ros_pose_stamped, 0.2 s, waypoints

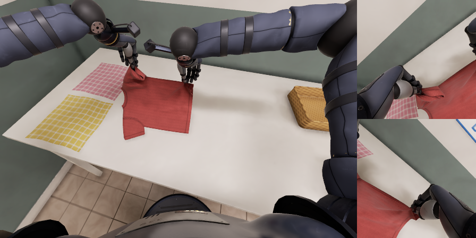R 573 -69 183, 0 0 -100, 95 -31 0, 0, tips 13 45 124, 21 50 126, 4 48 125, -13 47 122, -28 49 109. L 632 127 223, 0 0 -100, -95 31 0, 0, tips 14 -42 126, 22 -53 126, 4 -51 125, -13 -47 121, -27 -49 109. Base. Head -5 55. Camera 122 -6 558, 57 -5 -82, -9 -100 0
right_pose: {position: {x: 0.5727, y: -0.0693, z: 0.1830}, orientation: {x: 0.810, y: 0.587, z: 0.000, w: 0.001}}
right_gripper: {position: 0.0000}
right_thumb: {thumb_x: 0.0128, thumb_y: 0.0451, thumb_z: 0.1237}
right_index: {index_x: 0.0207, index_y: 0.0504, index_z: 0.1256}
right_middle: {middle_x: 0.0036, middle_y: 0.0483, middle_z: 0.1248}
right_ring: {ring_x: -0.0127, ring_y: 0.0469, ring_z: 0.1218}
right_little: {little_x: -0.0277, little_y: 0.0485, little_z: 0.1094}
left_pose: {position: {x: 0.6319, y: 0.1267, z: 0.2225}, orientation: {x: 0.588, y: -0.809, z: -0.001, w: 0.002}}
left_gripper: {position: 0.0000}
left_thumb: {thumb_x: 0.0141, thumb_y: -0.0419, thumb_z: 0.1257}
left_index: {index_x: 0.0220, index_y: -0.0528, index_z: 0.1264}
left_middle: {middle_x: 0.0036, middle_y: -0.0511, middle_z: 0.1253}
left_ring: {ring_x: -0.0130, ring_y: -0.0471, ring_z: 0.1212}
left_little: {little_x: -0.0272, little_y: -0.0490, little_z: 0.1093}
base: {forward: 0.0000, left: 0.0000, turn_left: 0.000}
head: {pan: -0.086, tilt: 0.959}

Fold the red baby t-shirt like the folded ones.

right_pose: {position: {x: 0.5778, y: -0.0707, z: 0.1799}, orientation: {x: 0.809, y: 0.588, z: 0.005, w: 0.004}}
right_thumb: {thumb_x: 0.0188, thumb_y: 0.0759, thumb_z: 0.1068}
right_index: {index_x: 0.0192, index_y: 0.0302, index_z: 0.1159}
right_middle: {middle_x: 0.0048, middle_y: 0.0409, middle_z: 0.1207}
right_ring: {ring_x: -0.0126, ring_y: 0.0472, ring_z: 0.1217}
right_little: {little_x: -0.0276, little_y: 0.0492, little_z: 0.1094}
left_pose: {position: {x: 0.6360, y: 0.1254, z: 0.2193}, orientation: {x: 0.588, y: -0.809, z: 0.001, w: 0.001}}
left_thumb: {thumb_x: 0.0198, thumb_y: -0.0817, thumb_z: 0.1061}
left_index: {index_x: 0.0188, index_y: -0.0300, index_z: 0.1164}
left_middle: {middle_x: 0.0048, middle_y: -0.0413, middle_z: 0.1199}
left_ring: {ring_x: -0.0129, ring_y: -0.0477, ring_z: 0.1221}
left_little: {little_x: -0.0271, little_y: -0.0490, little_z: 0.1093}
base: {forward: 0.0003, left: 0.0000, turn_left: 0.001}
head: {pan: -0.088, tilt: 0.959}
